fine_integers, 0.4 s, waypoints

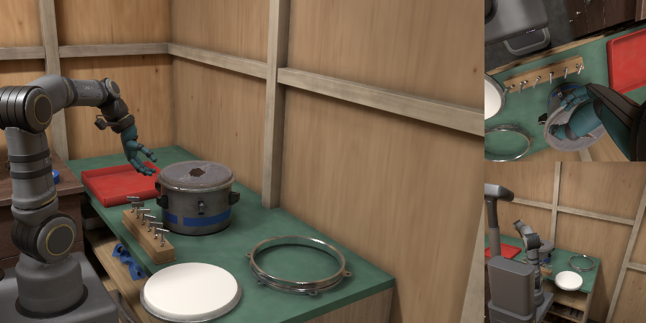R 354 138 199, 48 -75 -45, 5 53 -85, 37, tips 13 15 104, 20 64 105, 5 64 105. Base. Camera -92 -998 618, 51 80 -32, 85 -53 2
35444,13778,19927,-2778,23273,-13027,3673,1298,1457,10426,2029,6382,10492,519,6399,10503,0,0,0

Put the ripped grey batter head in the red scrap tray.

35127,19873,16927,-10812,19555,-12158,3585,1220,1508,10428,2025,6325,10488,516,6404,10499,16,-71,-2
